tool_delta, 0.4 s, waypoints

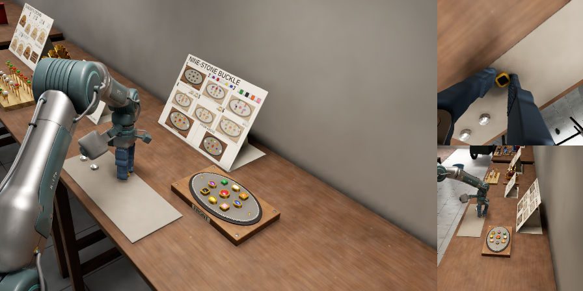R -251 763 988, -3 98 -17, -18 -17 -97, 28. Base. Camera 785, 4 54 84, 100 -7 0

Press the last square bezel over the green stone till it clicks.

R550507448500501498486 B500500500
